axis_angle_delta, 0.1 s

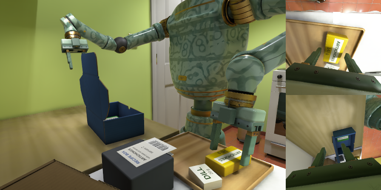R 609 -175 253, -2 37 -93, -100 -4 0, 50. L 364 420 42, 20 1 -98, 0 100 1, 75. Base. Camera 742 677 279, -47 -86 -20, -88 48 -3

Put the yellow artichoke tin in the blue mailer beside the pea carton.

right position: -0.1 0.0 0.0
left position: -0.1 -0.1 -1.1; rotation: 0.07 -1.00 0.06 0.2
base: 0.0 0.0 0.0
